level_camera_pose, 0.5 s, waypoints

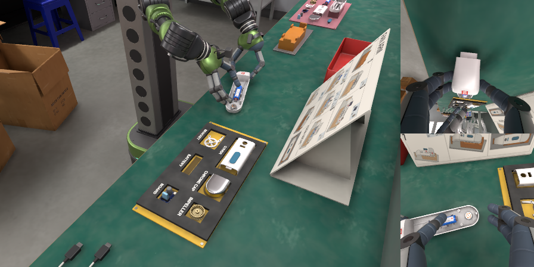R 95 532 807, 57 80 -22, -43 6 -90, 74, tips 0 -47 146, 12 45 147, -12 45 147. L 154 565 962, -18 82 -54, 95 0 -31, 40, tips 0 27 143, 12 -29 146, -12 -32 146. Base. Camera 603, 0 66 75, 100 0 0
R524633452557580478457506410074t500500500i500500500m500500500 L539641490482582446595500469040t500500500i500500500m500500500 B500500500

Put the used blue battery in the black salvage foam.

R531639466566574486481499402075i500501500m500501500 L539641490482582446595500469025t500459476i500538484m500540484
